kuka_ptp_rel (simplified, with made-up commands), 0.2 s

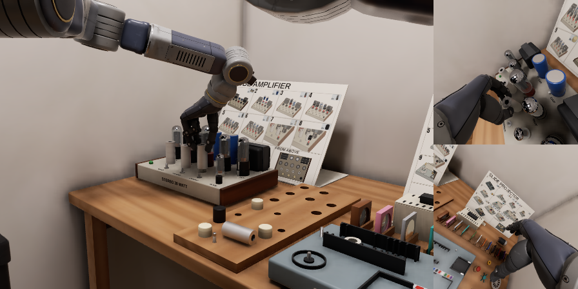R joints 65 79 -51 105 67 -98 27, 481 -313 332, 0 0 -100, 100 0 0, 96, tips 15 -12 123, 21 106 124, 4 106 125, -13 107 122, -28 104 102. L joints 38 86 -105 69 61 -98 131, 553 361 117, 3 3 -100, 12 -99 -3, 19, tips 15 -28 124, 24 -62 126, 6 -62 125, -10 -43 56, -22 -42 51. Torso joints 617. Base. Camera -147 -355 342, 71 67 -22, 69 -73 0

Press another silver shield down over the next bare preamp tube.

R: PTP_REL {A1 -0.04, A2 0.00, A3 -0.02, A4 -0.05, A5 -0.03, A6 0.02, A7 -0.01}
L: PTP_REL {A1 -0.23, A2 -0.40, A3 -0.12, A4 -0.53, A5 -0.25, A6 0.31, A7 -0.06}
L: GRIP(4.4)
